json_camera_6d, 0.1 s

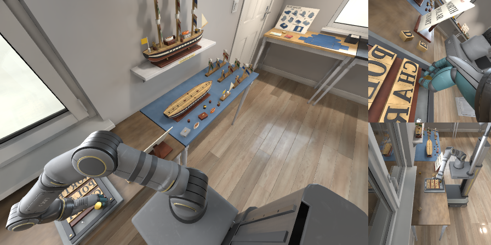R -351 335 570, 0 64 76, 91 -32 27, 14, tips 22 29 103, 21 51 105, 5 58 106. Base. Head -48 50. Camera 697, 0 -65 -76
{"arm": {"position": [-0.351, 0.335, 0.570], "rotation": [-0.417, -0.695, 0.586, 0.909, -0.319, 0.268], "gripper": 0.014, "thumb": [0.022, 0.029, 0.103], "index": [0.021, 0.051, 0.105], "middle": [0.005, 0.058, 0.106]}, "base": [0.000, 0.000, 0.000], "head": [-0.843, 0.865]}

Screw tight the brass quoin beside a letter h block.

{"arm": {"position": [-0.351, 0.337, 0.566], "rotation": [-0.420, -0.692, 0.587, 0.907, -0.321, 0.271], "gripper": 0.026, "thumb": [0.015, 0.019, 0.104], "index": [0.021, 0.057, 0.105], "middle": [0.005, 0.063, 0.106]}, "base": [0.000, 0.000, 0.000], "head": [-0.842, 0.864]}
